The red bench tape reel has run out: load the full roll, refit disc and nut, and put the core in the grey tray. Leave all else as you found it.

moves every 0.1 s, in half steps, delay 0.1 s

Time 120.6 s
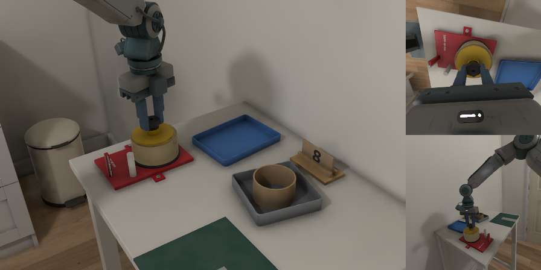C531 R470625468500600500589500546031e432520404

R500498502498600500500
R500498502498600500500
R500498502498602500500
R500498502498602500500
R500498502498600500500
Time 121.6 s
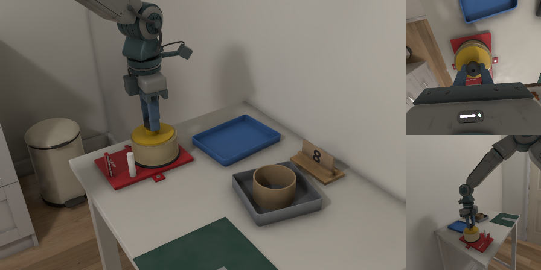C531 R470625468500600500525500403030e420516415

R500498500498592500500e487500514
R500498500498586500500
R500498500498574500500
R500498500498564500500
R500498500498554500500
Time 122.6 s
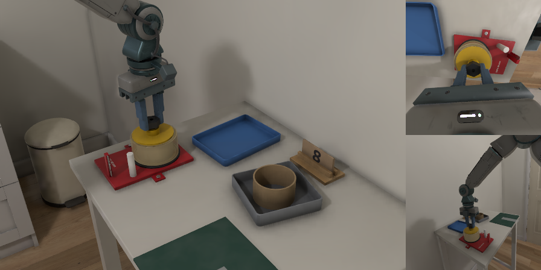C531 R470625468500600500421500439030e415516420

R500498500498512500500
hold
hold
R500498500500504500514
hold
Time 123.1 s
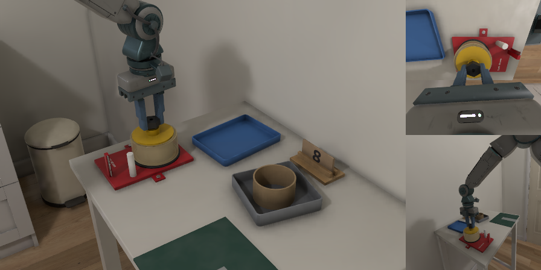C531 R470625468500600500418500442032e414516420

hold
hold
hold
hold
R498478498498500500526
R498452498500500500500
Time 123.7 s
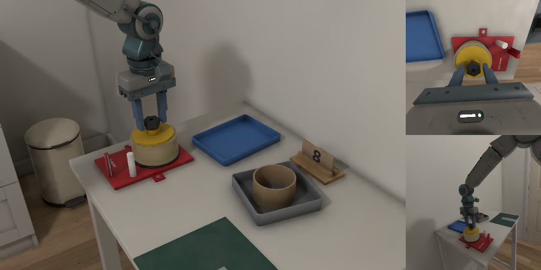C531 R470623468500600500417500444059e413516420

R495430495507500493500
R492422490515500487500
R485432485520500480500
R483448482524500474500
R481460482525500475500
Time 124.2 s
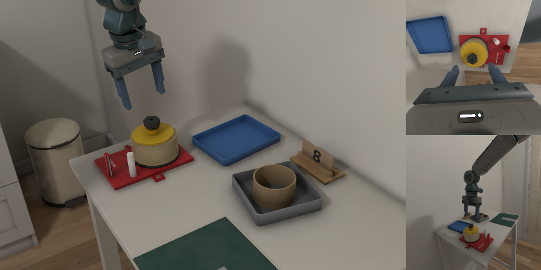C531 R467606465515598514419520445070e401505405

R481462484525500475500
R483464484524500474500
R483466484523500476500
R486472487518500481500
R492480490513500488500
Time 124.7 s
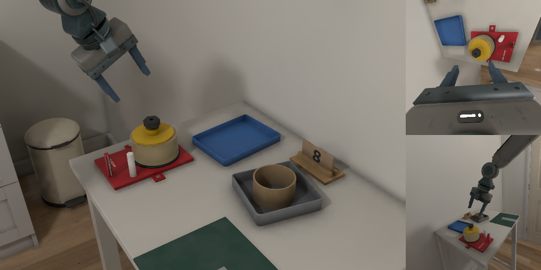C531 R462596461536587534427549453070e387500388

hold
R500498498502500498500
R500500500
hold
hold
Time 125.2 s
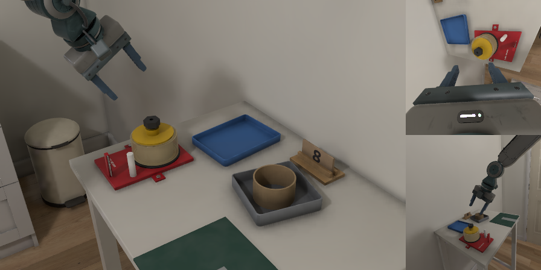C531 R462595460538585537428552454070e385499386

hold
hold
hold
hold
hold
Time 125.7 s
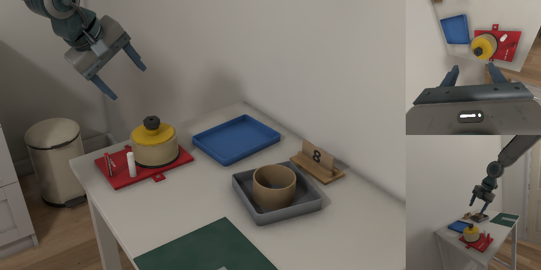C531 R462595460538585537428552454070e385499386

hold
hold
hold
hold
hold
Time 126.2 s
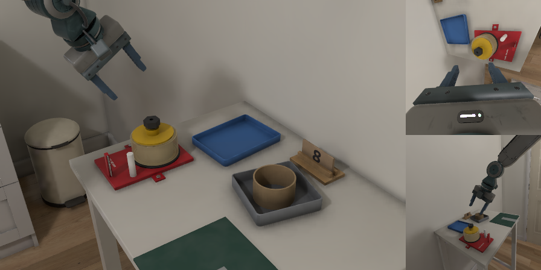C531 R462595460538585537428552454070e385499386

done
